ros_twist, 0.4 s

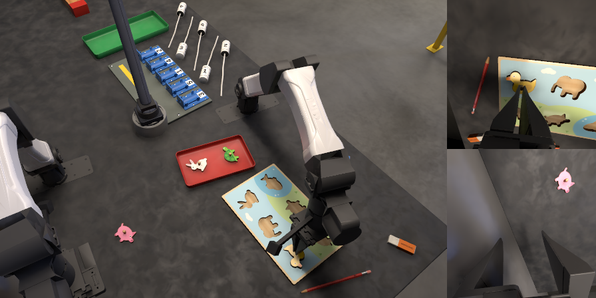R 397 -296 970, -4 -3 -100, -6 100 -3, 75. L 537 171 886, 12 -2 -99, -99 -6 -12, 7. Camera 751 -123 1697, -54 26 -80, 44 90 0

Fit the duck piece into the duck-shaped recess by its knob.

right_twist: {linear: {x: 0.000, y: 0.000, z: 0.000}, angular: {x: 0.00, y: 0.00, z: 0.00}}
right_gripper: {position: 0.075}
left_twist: {linear: {x: -0.001, y: 0.000, z: -0.004}, angular: {x: 0.00, y: 0.04, z: 0.01}}
left_gripper: {position: 0.002}
